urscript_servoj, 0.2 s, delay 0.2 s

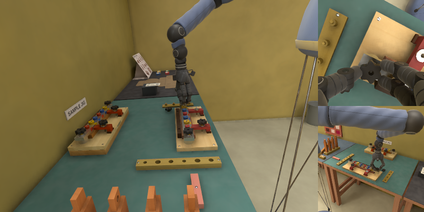R joints 87 59 -116 116 -65 -14 24, 591 -380 81, -1 -1 -100, -50 87 -1, 27, tips 0 -26 175, 15 24 177, -15 23 177. Torso joints 875. Camera 511 585 426, 21 -91 -36, -98 -19 -9
servoj([1.5155, 1.0304, -2.0224, 2.0219, -1.1389, -0.2436, 0.4268])
rq_move(209)
set_thumb([0.000, -0.026, 0.175])
set_index([0.015, 0.024, 0.177])
set_middle([-0.015, 0.023, 0.177])
set_torso([0.875])

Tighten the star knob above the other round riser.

servoj([1.5168, 1.0325, -2.0209, 2.0243, -1.1421, -0.2438, 0.4418])
rq_move(202)
set_thumb([0.000, -0.028, 0.175])
set_index([0.015, 0.026, 0.177])
set_middle([-0.015, 0.025, 0.177])
